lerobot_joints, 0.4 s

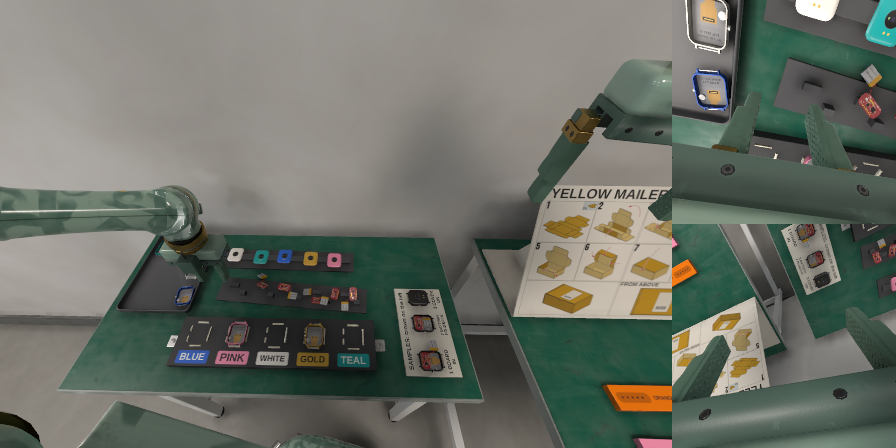R joints 129 48 -95 111 -107 124 -159, 410 -212 400, 0 0 -100, 0 100 0, 110. L joints 92 71 -113 113 98 -76 -101, 391 361 67, -1 -1 -100, 20 -98 1, 43. Torso joints 328. Base. Camera 147 18 583, 66 15 -74, 22 -98 0
{"right_j1.pos": 128.7, "right_j2.pos": 48.0, "right_j3.pos": -94.7, "right_j4.pos": 110.7, "right_j5.pos": -106.9, "right_j6.pos": 124.2, "right_j7.pos": -159.2, "right_grip.pos": 100, "left_j1.pos": 91.8, "left_j2.pos": 70.9, "left_j3.pos": -113.3, "left_j4.pos": 113.2, "left_j5.pos": 98.3, "left_j6.pos": -76.3, "left_j7.pos": -101.4, "left_grip.pos": 39, "t1.pos": 328.4, "forward.pos": 0.0, "left.pos": 0.0, "turn_left.pos": 0.0}

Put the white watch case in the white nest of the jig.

{"right_j1.pos": 128.4, "right_j2.pos": 48.0, "right_j3.pos": -94.8, "right_j4.pos": 110.8, "right_j5.pos": -107.0, "right_j6.pos": 123.9, "right_j7.pos": -159.1, "right_grip.pos": 100, "left_j1.pos": 89.4, "left_j2.pos": 73.6, "left_j3.pos": -113.5, "left_j4.pos": 99.0, "left_j5.pos": 102.1, "left_j6.pos": -70.8, "left_j7.pos": -121.0, "left_grip.pos": 39, "t1.pos": 330.1, "forward.pos": -0.1, "left.pos": 0.1, "turn_left.pos": 0.0}
